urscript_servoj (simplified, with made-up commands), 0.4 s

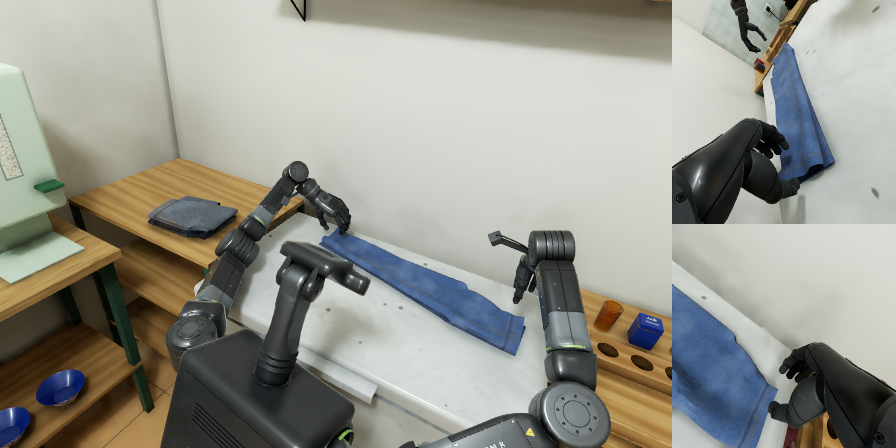R joints 138 42 -84 69 -92 84 -160, 688 -279 977, -1 0 -100, 99 14 -1, 44, tips 15 18 124, 21 76 125, 4 76 125, -13 77 122, -27 79 110. L joints 113 35 -45 43 97 -96 -76, 715 300 897, 29 -11 -95, -10 98 -14, 44, tips 15 -17 125, 21 -76 125, 4 -76 125, -12 -77 122, -28 -79 110. Torso joints 67. Base. Camera -181 -325 1577, 70 49 -52, 60 -80 7
right: servoj([2.4117, 0.7288, -1.4733, 1.1997, -1.6141, 1.4627, -2.7903])
right: rq_move(139)
right: set_thumb([0.015, 0.018, 0.124])
right: set_index([0.021, 0.076, 0.125])
right: set_middle([0.004, 0.076, 0.125])
right: set_ring([-0.013, 0.077, 0.122])
right: set_little([-0.027, 0.079, 0.110])
left: servoj([1.9734, 0.6154, -0.7783, 0.7517, 1.6967, -1.6739, -1.3255])
left: rq_move(138)
left: set_thumb([0.015, -0.017, 0.125])
left: set_index([0.021, -0.076, 0.125])
left: set_middle([0.004, -0.076, 0.125])
left: set_ring([-0.012, -0.077, 0.122])
left: set_little([-0.028, -0.079, 0.110])
set_torso([0.067])
set_base([0.000, 0.000, 0.0000])

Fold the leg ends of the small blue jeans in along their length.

right: set_thumb([0.015, 0.017, 0.124])
left: servoj([1.9776, 0.5907, -0.7752, 0.6757, 1.7088, -1.7138, -1.4210])
set_base([0.000, 0.000, -0.0001])
